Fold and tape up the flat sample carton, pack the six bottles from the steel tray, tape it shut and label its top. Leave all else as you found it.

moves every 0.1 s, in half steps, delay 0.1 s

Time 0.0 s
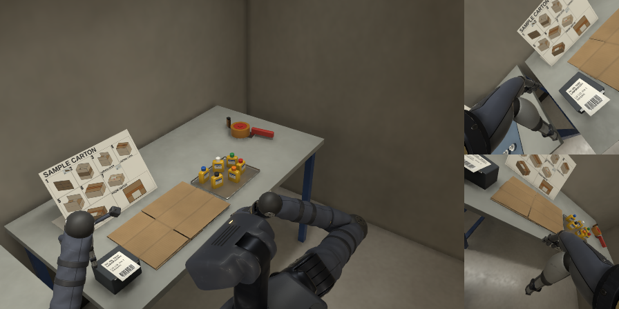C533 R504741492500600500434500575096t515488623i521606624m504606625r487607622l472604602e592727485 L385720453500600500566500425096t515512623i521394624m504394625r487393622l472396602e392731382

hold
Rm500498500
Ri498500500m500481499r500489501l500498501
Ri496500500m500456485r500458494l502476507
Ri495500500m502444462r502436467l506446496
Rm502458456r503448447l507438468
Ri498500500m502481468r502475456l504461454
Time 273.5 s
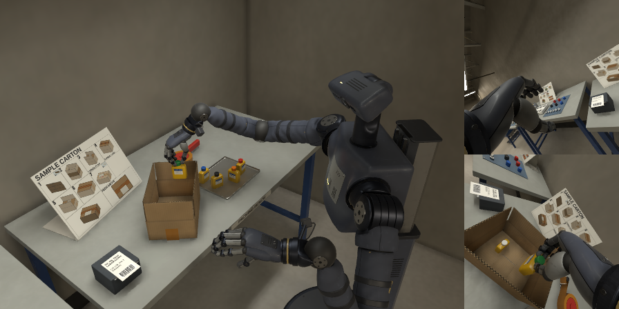C533 R439713562500600500402501478014t515532624i522560625m504562626r487555621l473557609e523703604 L495685419426567512566574490072t515497625i521410626m504410626r488409622l473409608e581741395

R461552438
R473564457
R486578477
R496590493
R500594498
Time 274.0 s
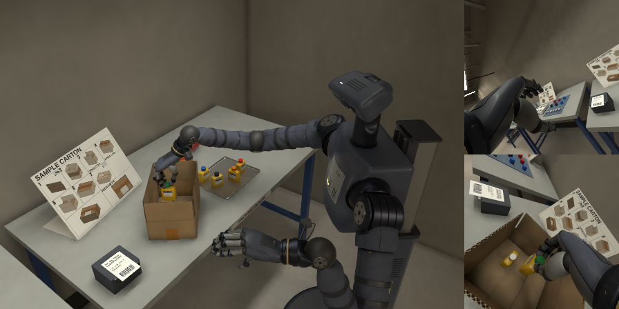C533 R431730548500600500402500478014t515532624i522560625m504562626r487555621l473557609e518709593 L495685419426567512566574490072t515497625i521410626m504410626r488409622l473409608e581741395

R500590500
R500580500
R502560500
R502542501
R500520502
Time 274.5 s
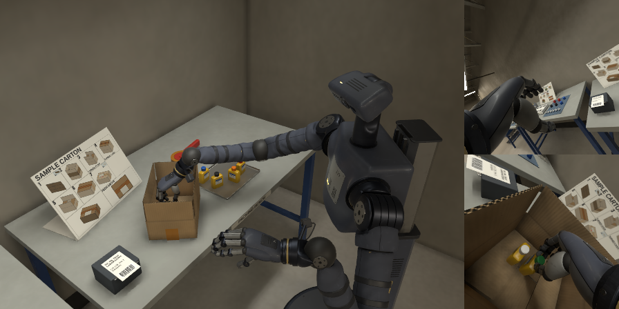C533 R431752548500600500402500478014t515532624i522560625m504562626r487555621l473557609e523718592 L495685419426567512566574490072t515497625i521410626m504410626r488409622l473409608e581741395

R500506500
hold
Rt502512497m500494497
Rt501509498i499494499m500496498
Rt500503499i500498499m500499499
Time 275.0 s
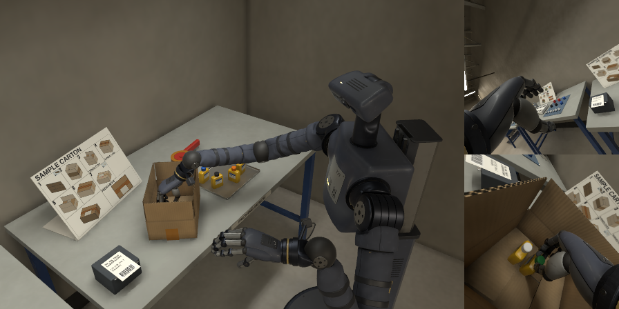C533 R431755548500600500402500478014t515532624i522560625m504562625r487555621l473557609e524719592 L495685419426567512566575490072t515497625i521410626m504410626r488409622l473409608e581741395

Rt499500500i500501500m500501501r500501500l500501500
Rt500498500i500502500m500503501r500503500l500503500
Rt500497500i500504500m500504500r500504500l500504500
Rt500496500i500504500m500505500r500505500l500505500
Rt500495500i500506500m500505500r500510500l500508500
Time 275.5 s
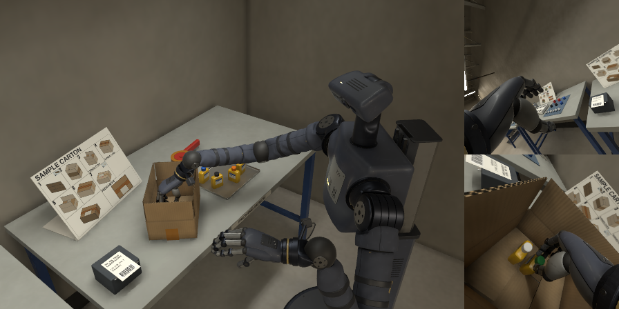C533 R431755548500600500402500478019t515529624i522562625m504565626r487558621l473560609e524719592 L495685419426567512566575490072t515497625i521410626m504410626r488409622l473409608e581741395

Rm500503500r500510500l500508500
Rt500498500i499503500l500508500
hold
hold
hold
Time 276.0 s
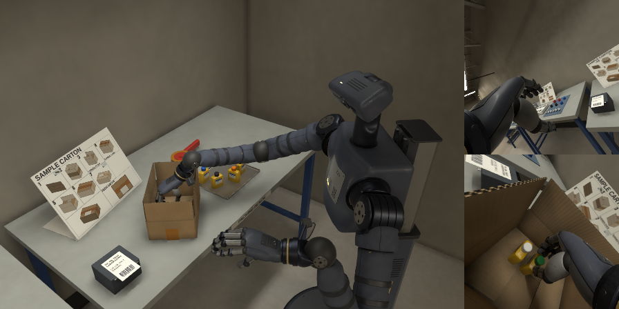C533 R431755548500600500402500478029t515525624i521568625m504569626r487569621l473571610e524719592 L495685419426567512566575490072t515497625i521410626m504410626r488409622l473409608e581741395

R500494500
R500472500e494484508
R500444500
R500422500
R502410501
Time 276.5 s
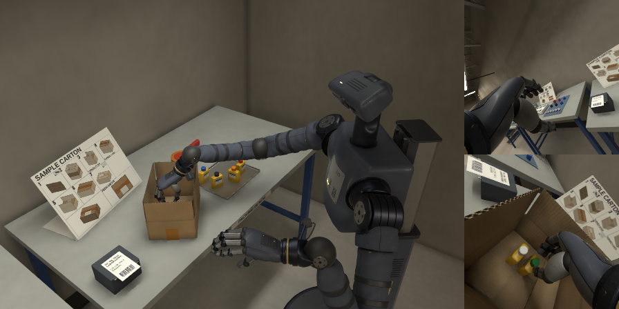C533 R431747548500600500402500478029t515525624i521569625m504569626r487569621l473571609e522716593 L495685419426567512566574490072t515497625i521410626m504410626r488409622l473409608e581741395

R503408505
R507414513500498498500t500498500i500502500m500502500r500502500l500502500
R518430529495492497500
R528446546491484496500t500496500i500504500m500503500r500504500l500504500
R540462566486480493500t500496500i500504500m500503500r500504500l500504500
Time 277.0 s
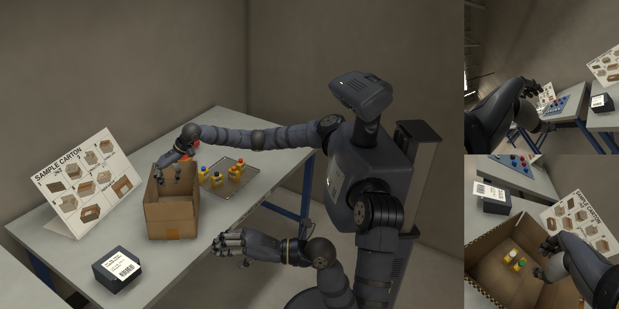C533 R433725552501600498403500474032t515523624i521570625m504571626r487571621l473573610e519708596 L495685419426567512566575490072t515497625i521410626m504410626r488409622l473409608e581741395

R546474577483478492500m500503500
R549480580483476492500t500496500i500504500m500504500r500504500l500504500
R549480578483476492500
R547482573485476491500t500495500i500505500m500505500r500505500l500505500
R545486571485476491500i500503500r500503500l500503500
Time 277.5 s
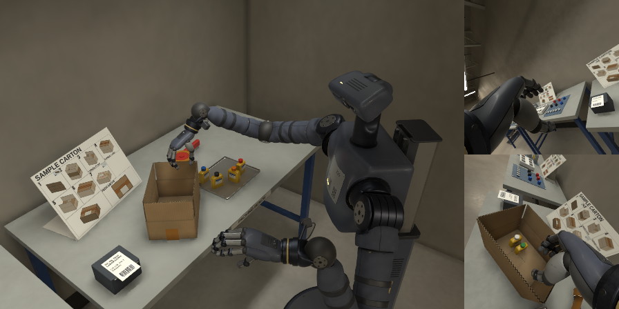C533 R446718572509598485411501454043t515518624i521576625m504576626r487577621l473579610e529706611 L495685419426567512566575490072t515497625i521410626m504410626r488409622l473409608e581741395

R550492574486476495500t500496500i500504500m500504499r500504500l500504500
R557498578490476501500
R561510579494476508500
R562524575495478514500
R556542560501484514500e575506545
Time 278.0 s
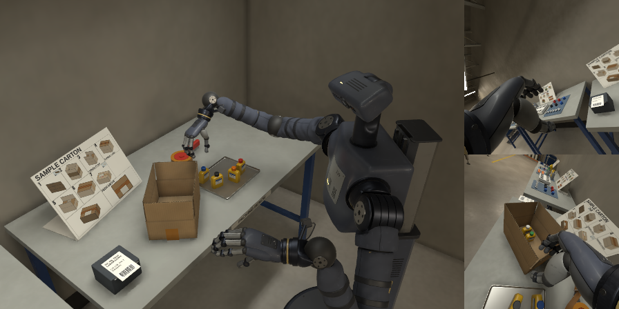C533 R461718591511597478423495436051t515514624i521580625m504580625r487581621l473583610e541706621 L495685419426567512566575490072t515497625i521410626m504410626r488409622l473409608e581741395

R548556544509490510500e571502538
R538570529517496508500
R535580522523500509500
R532584519525502508500
R529580517522502507500
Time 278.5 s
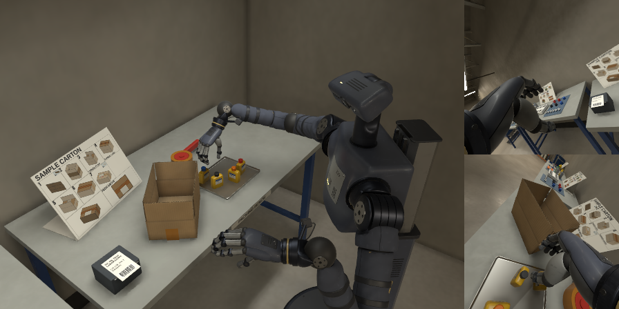C533 R472736602503600492428496431052t515514624i521580625m504580625r487581621l473583610e560707631 L495685419426567512566575490072t515497625i521410626m504410626r488409622l473409608e581741395

R518552512514502505500
hold
R500500500
hold
R502504500t500502500i500498500m500498500r500498500l500498500
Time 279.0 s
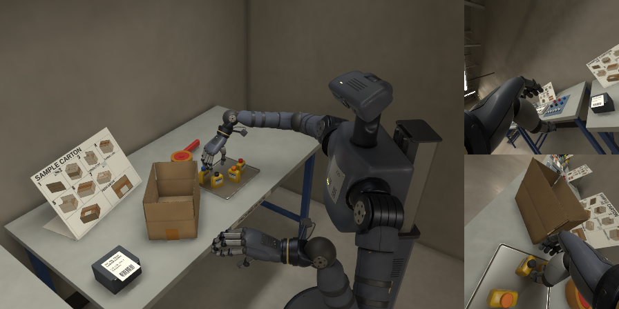C533 R475745604500600500427500431052t515514624i521580625m504580625r487581621l473583610e568707633 L495685419426567512566574490072t515497625i521410626m504410626r488409622l473409608e581741395

R505522503t501506500m500499500l500497500
R505542505t500504500i500497500m500497500r500497500l500499500
R505548505t500505500i500495500m500496500r500495500l500497500
R502540501i500495500l500497500
R500524500i500496500m500496500r500496500
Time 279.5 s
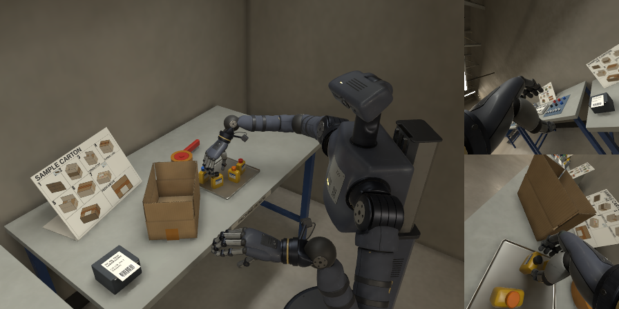C533 R476753605500600500427500431042t515519624i521576626m504577625r487577621l473580610e569709633 L495685419426567512566574490072t515497625i521410626m504410626r488409622l473409608e581741395

Rt500503500m500500501l500496500
R500500500t500501500m500498500l500499500
Rt500503500i500497500m500499500r500494500l500493500
Rt500502500i500496500m500497500r500497500l500498500
Rt500510500i500488500m500489500r500490500l500491500
Rt500511500i500488500m500488500r500489500l500489500
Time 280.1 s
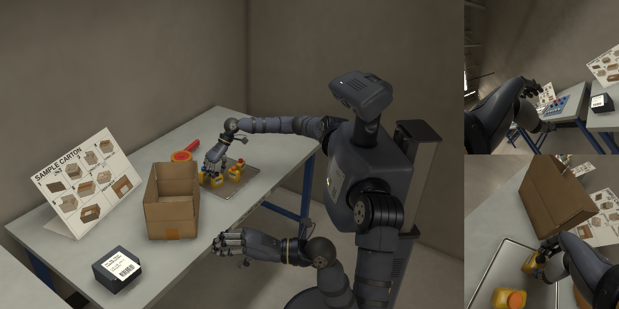C533 R476755605500600500427500431035t515523624i521571626m504573625r487570621l473573610e570710632 L495685419426567512566575490072t515497625i521410626m504410626r488409622l473409608e581741395

Rt500511500i500494500m500488500
Rt500503500i500500499m500495500r500495500
Rt500501499i500497499m500500499r500495500l500494499
Rt500506498i500494499m500499499
Rm500498499
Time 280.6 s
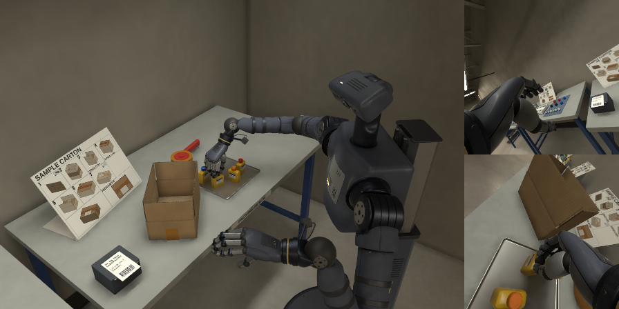C533 R476755605500600500427500431017t515531625i521562625m504563626r487559621l473561609e570710632 L495685419426567512566575490072t515497625i521410626m504410626r488409622l473409608e581741395

Rt501508498i500495499m500497499
Rt501509498
Rt501510497i499494498m500496498r500499500l500499500
Rm500496499
hold
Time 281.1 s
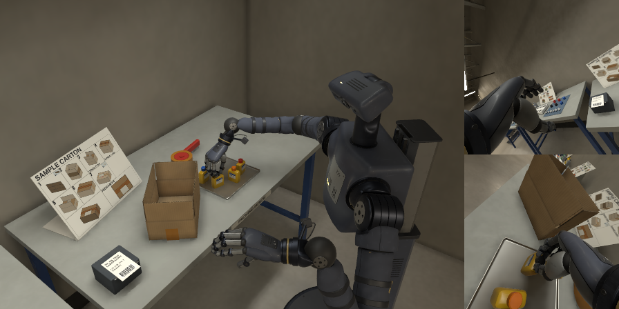C533 R476755605500600500427500431014t515532624i521560625m504563625r487556621l473558609e570710632 L495685419426567512566575490072t515497625i521410626m504410626r488409622l473409608e581741395

Rr500499500
hold
hold
R500464500
R500428498
R493406489500508500500
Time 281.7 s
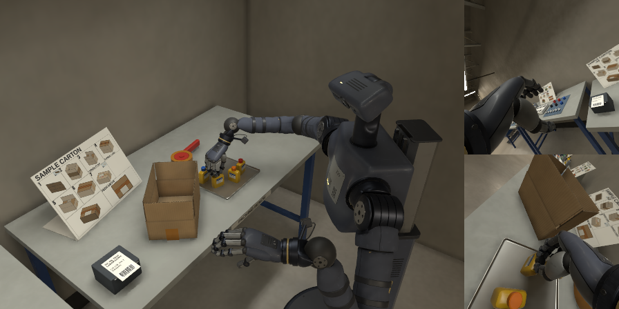C533 R476752605500600500427500431014t515532624i521560625m503563626r487555621l473557609e569709633 L495685419426567512566574490072t515497625i521410626m504410626r488409622l473409608e581741395

R489406480500516500500
R481406474500524500500t501511497i500492498m501495498
R478406469500530500500t501513497
R475406465500532500500t501513496i500491497
R475410465500530500500
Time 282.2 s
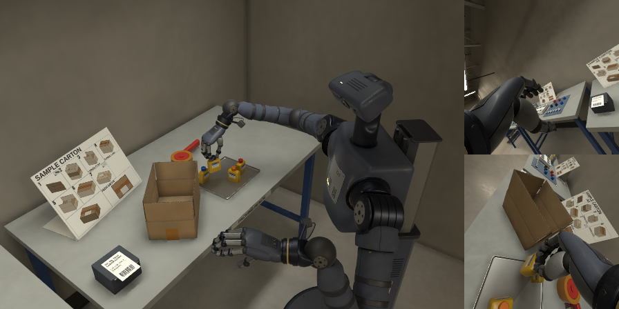C533 R472728600500600500417500444014t515532624i521559626m504562626r487554621l473557609e564702634 L495685419426567512566575490072t515497625i521410626m504410626r488409622l473409608e581741395

R475418465500530500500m500494498
R473428466500530500500
R463434458500530500500
R450442451500528500500
R437466440500524500500
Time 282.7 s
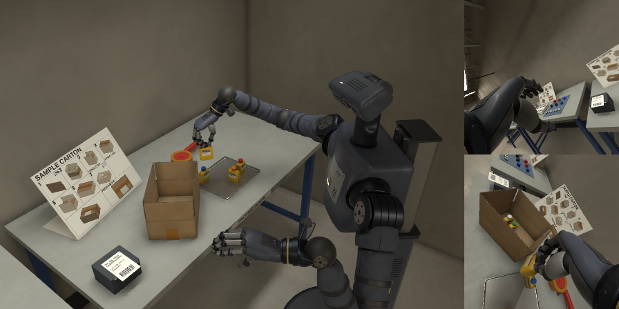C533 R464707590500600500405500470013t515532624i522558625m504562626r487554621l473557609e547701627 L495684419426567512566575490072t515497625i521410626m504410626r488409622l473409608e581741395

R428496434500522500500
R428520434500518502500
R431536439500514502500
R436548444500510502500
R439556447500508502500
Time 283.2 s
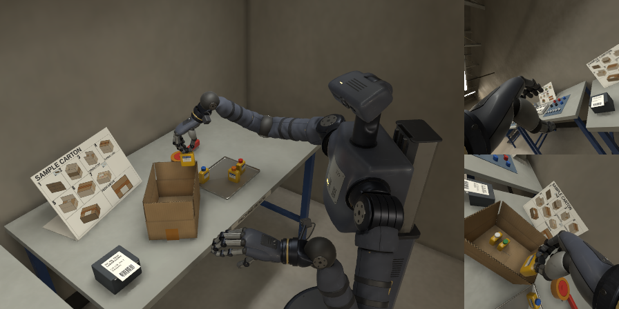C533 R446706573500600500401500488013t515533624i522558625m504562626r487554621l473557609e528701611 L495685419426567512566574490072t515497625i521410626m504410626r488409622l473409608e581741395

R442564449500506500500
R446570450500506500500
R459578461
R473588476500502502500
R487598491
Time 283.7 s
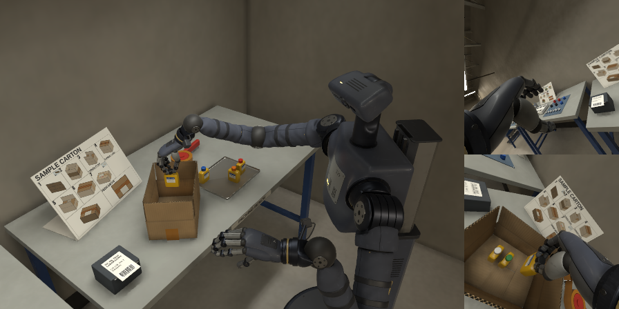C533 R431723560501600500400501494013t515533624i522558625m504562626r487554621l473557609e520706598 L495685419426567512566574490072t515497625i521410626m504410626r488409622l473409608e581741395

R498604500
R500600502
R500590500
R502568500
R502546500
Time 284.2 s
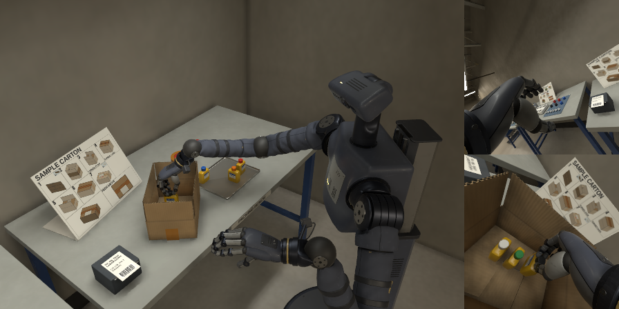C533 R430748559500600500400500495013t515533624i522558625m504562626r487554621l473557609e524717596 L495685419426567512566574490072t515497625i521410626m504410626r488409622l473409608e581741395

R500522502e505504503
Re501498504
R500500502
hold
Rt500509498i499495499m501495498
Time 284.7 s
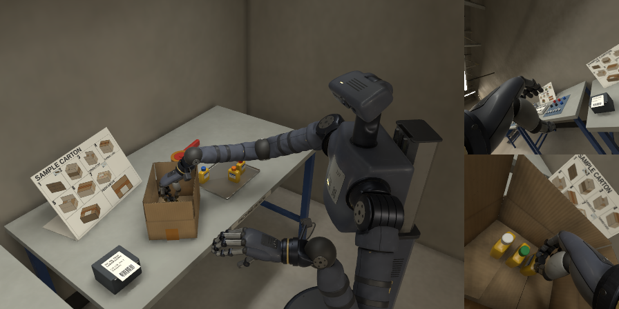C533 R430755559500600500400500495013t515532624i522558625m504562626r487554621l473557609e526719596 L495685419426567512566575490072t515497625i521410626m504410626r488409622l473409608e581741395

Rt500503499i500498499m500498499
Rt500499500i500501500m500501500r500501500l500501500
R500500500t500498500i500502500m500502500r500503500l500502500
Rt500497500i500504500m500504500r500504500l500504500
Rt500496500i500505500m500505500r500505500l500505500
